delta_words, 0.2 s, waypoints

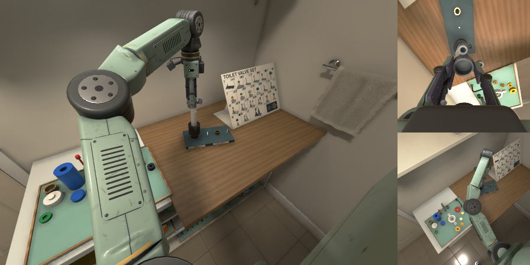R -29 291 572, 0 100 0, 9 0 -100, 39. Base. Camera 1342, 0 64 76, 100 0 0

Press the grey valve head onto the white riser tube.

R right 4 down 14 away 12 tipaway 1 ccw 5 close 9 B500500500
